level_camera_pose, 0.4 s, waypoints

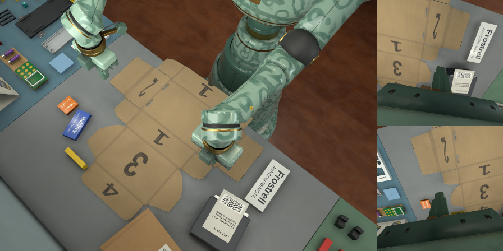R -232 773 509, 0 100 0, 77 0 -64, 0. L 69 775 261, 1 100 1, 76 0 -65, 0. Base. Camera 935, 1 91 41, 100 -1 0
R442693377500600500577500436000 L517694315501600501576500435000 B500500500

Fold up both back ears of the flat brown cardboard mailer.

R442712377500600500577500436000 L517713315
